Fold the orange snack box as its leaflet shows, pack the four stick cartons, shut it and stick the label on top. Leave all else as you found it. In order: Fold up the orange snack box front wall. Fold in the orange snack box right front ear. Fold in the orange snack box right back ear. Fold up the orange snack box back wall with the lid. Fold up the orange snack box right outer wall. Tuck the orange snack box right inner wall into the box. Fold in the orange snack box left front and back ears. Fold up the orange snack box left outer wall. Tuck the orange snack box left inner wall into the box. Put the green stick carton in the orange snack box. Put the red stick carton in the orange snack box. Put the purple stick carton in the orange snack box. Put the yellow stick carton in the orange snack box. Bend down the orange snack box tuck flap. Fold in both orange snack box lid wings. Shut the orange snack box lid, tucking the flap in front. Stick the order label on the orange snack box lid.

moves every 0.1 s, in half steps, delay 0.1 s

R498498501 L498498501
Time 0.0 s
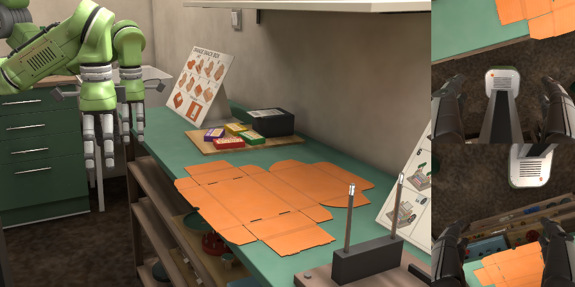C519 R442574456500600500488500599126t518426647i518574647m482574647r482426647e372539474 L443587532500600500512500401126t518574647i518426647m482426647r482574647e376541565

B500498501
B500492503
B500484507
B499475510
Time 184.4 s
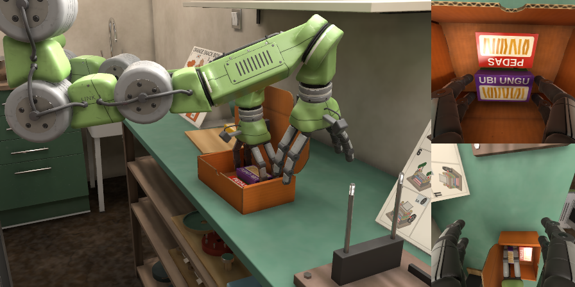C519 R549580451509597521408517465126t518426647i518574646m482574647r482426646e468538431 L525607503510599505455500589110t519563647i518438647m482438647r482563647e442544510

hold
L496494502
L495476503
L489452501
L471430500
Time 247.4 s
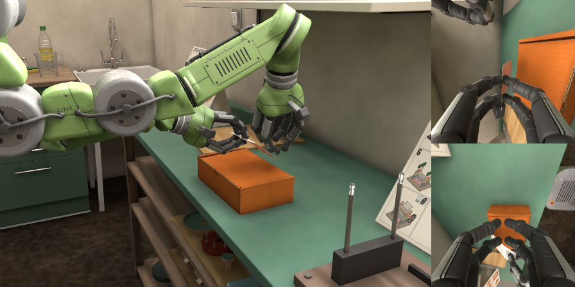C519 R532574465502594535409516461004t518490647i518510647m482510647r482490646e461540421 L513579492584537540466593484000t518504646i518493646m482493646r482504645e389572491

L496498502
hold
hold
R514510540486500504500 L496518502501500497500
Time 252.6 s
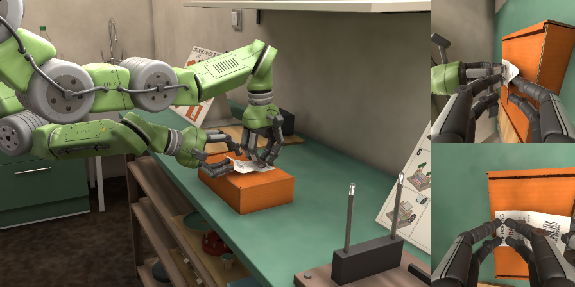C519 R529597501507600503410507458004t518490647i518510646m482511646r482490646e466538449 L508591490584537540467593484023t518521647i518482647m482482646r482519647e383575493

Rm500503502 L482498490
L489502496
Rt500501499 L490502498
L491500495
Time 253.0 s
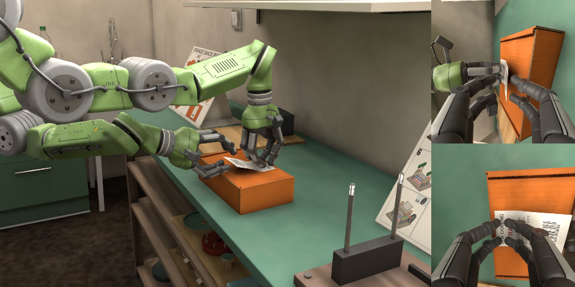C519 R529597500507600503410508458004t518489647i518510646m482510646r482490646e466538449 L504591489584537540467593484024t519520646i518480647m482480646r482520647e381575494

Rt500501500m500504503 L491500495
Ri500505503 L494502496
L497502499
Rm500505503
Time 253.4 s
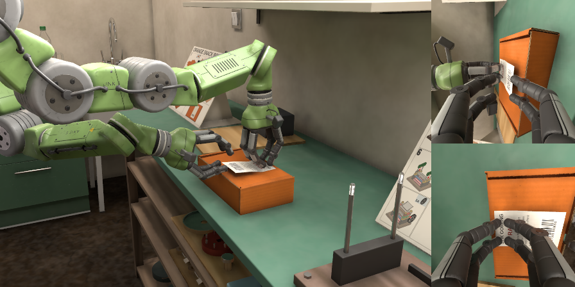C519 R529597500507600503410507458003t518490647i518509646m482509646r482490646e466538449 L503591488584537539467593484024t519520646i518480647m482480646r482520647e380575494

hold
Ri500506503
Rm500506503
hold
L503502503
hold
Ri500507503
hold
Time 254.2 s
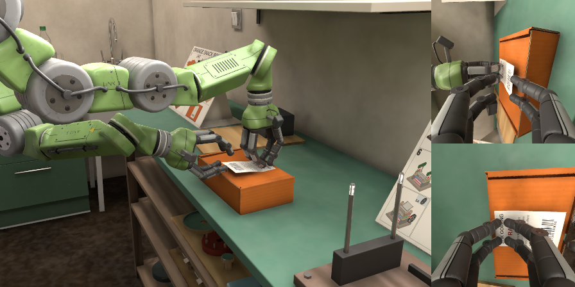C519 R529597500507600503410507458003t518490647i518509646m482509646r482490646e466538449 L503591488584537540467593484024t519520646i518480647m482480646r482520647e380575494

Rm500507504
R497522497i500507504 L499498503499500503500t500503500i500497500m500497500r500503500
R497514497 L489478509497500508500t500509500i500491500m500491500r500509500
R497504497 L479458525494496511500t500514500i500486500m500486500r500514500
R497496497i500507503m500507503 L477452561492492512500t500515500i500485500m500484500r500516500
R493488494 L481458597491486515500i500489500m500489500r500511500
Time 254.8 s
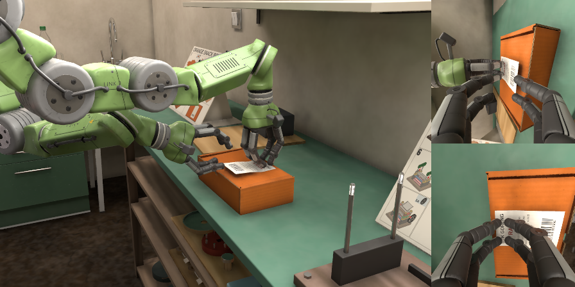C519 R529597501506600503410507458004t518490647i518511648m482511648r482490646e466538449 L500586492581543540462590481045t519531646i518470647m482471647r482530647e378573495

R474484486497500503500m500505501 L482462614492484517500
R455484479495500509500i500498499m500499499 L485464615491484515500
R452500476i500495497m500495497 L485468615491484515500
R460514481i500495497 L486472617493484514500
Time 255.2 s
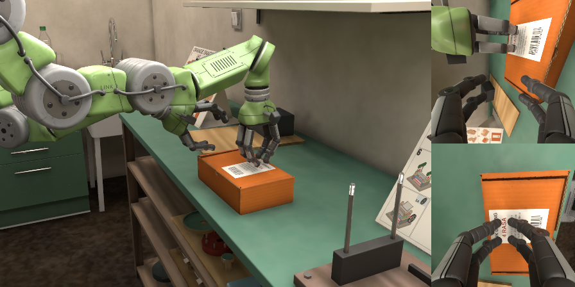C519 R523594498503600501409503458008t518490647i518515649m482515649r482490646e462539447 L497579515572554544455584471060t519538646i518462647m482463646r482538647e380570496

R477522489499500503500m500496498 L486480617494484511500
R491518495 L487486614493484510500
R499512498i500499500 L487490614493484510500
R497508497 L487492605495486509500
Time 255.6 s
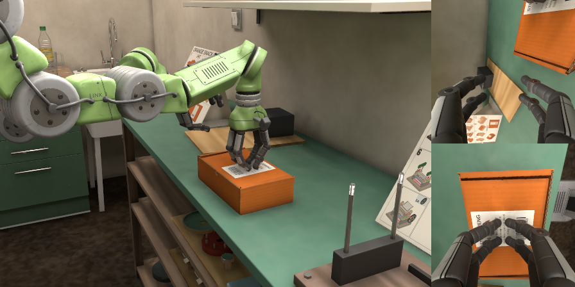C519 R520598496502600501409502458004t518491646i518511647m482510647r482490646e460542445 L494575539562562548452579462060t519538646i518462647m482462646r482538647e386567498

R491500495 L491494566
R483490492t500499500 L496498524
R466486485t500499500 L498498501500498500500
R454486477
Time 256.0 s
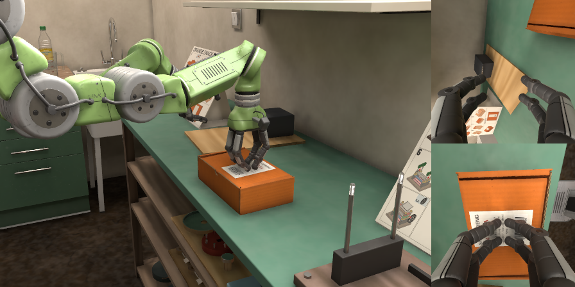C519 R518597495502600500409502458004t518490646i518510647m482510646r482490646e458543444 L493575551558565550451576458060t519538646i518462647m482462646r482538647e389566500

R459498477
R474508486
R489516494t500501500
R497516499
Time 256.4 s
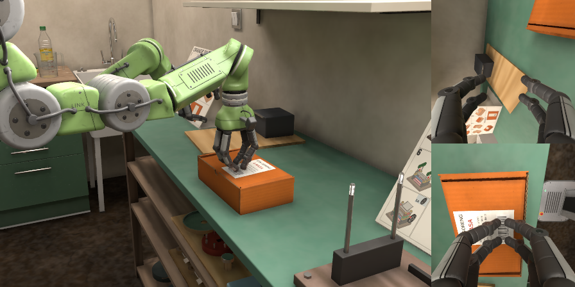C519 R511597492502600501409502458004t518489647i518510647m482510646r482490646e453546440 L492575551558565550451576457060t519538646i518462647m482462646r482538647e389566500

R500512500
R499508498
Rt500499501
Rr500499501
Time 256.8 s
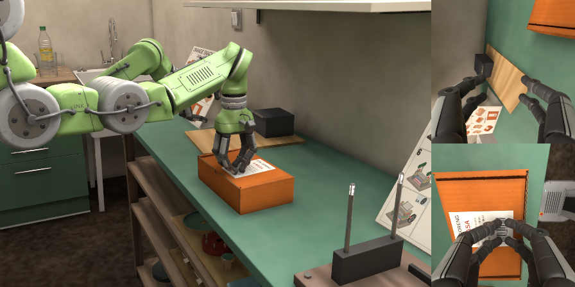C519 R511598492502600501409502458003t518491646i518510647m482510646r482490646e453546441 L493575551558565550451576457060t519538646i518462647m482462646r482538647e389566500

Rt500498501
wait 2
Rt500497501
Ri500499500 L497498497
hold
Rt500497501
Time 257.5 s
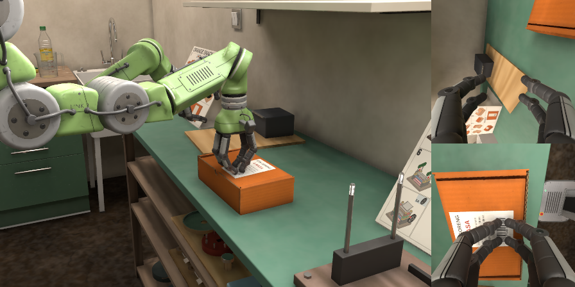C519 R511598492502600501409502458003t518491646i518510647m482510646r482491646e453546441 L492575550558565550451576457060t519538646i518462647m482462646r482538647e388566500

Rt500496501r500498501
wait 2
R502480495502500499500t500490501i500506500m500506500r500491501
R508454488505500497500t500483501i500513500m500512500r500484501
R528434461514502496500t500483500i500517500m500516500r500481500 L499498498
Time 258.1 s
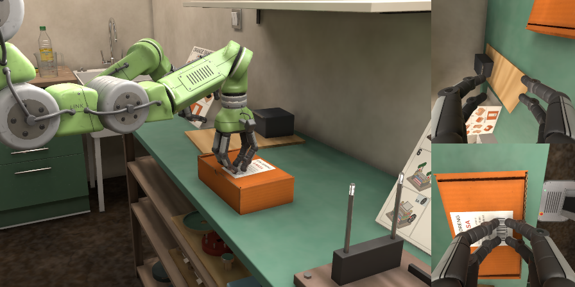C519 R512594491503600502409503458018t518481647i518515646m482515646r482483647e453545440 L492575551558565550451576457060t519538646i518462647m482462646r482538647e388566500

R544434429522502494500t500486499i500518500m500518500r500483499
R555434409526502495500t500487499i500518500m500519500r500484499
R558436405529502496500t500485500i500518500m500519500r500484500
R558438407529502496500t500484500i500519500m500519500r500483500
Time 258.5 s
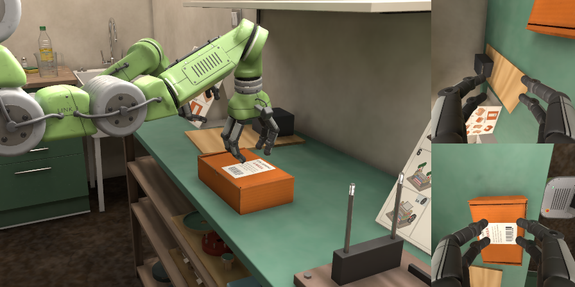C519 R522581476506598519409514461058t518462647i518536647m482536647r482463647e455543428 L492575550558565550451576457060t519538646i518462647m482462646r482538647e388566500

R555442415527502496500t500485500i500517500m500517500r500484500
R534462445m500511500
R512484479506500499500
hold
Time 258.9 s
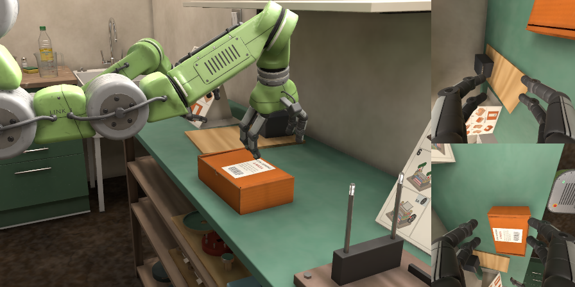C519 R530573464508595532409520463089t518448647i518552647m482552647r482448647e458541421 L493575550558565550451576457060t519538646i518462647m482462646r482538647e388566500

hold
hold
hold
hold
R497500499
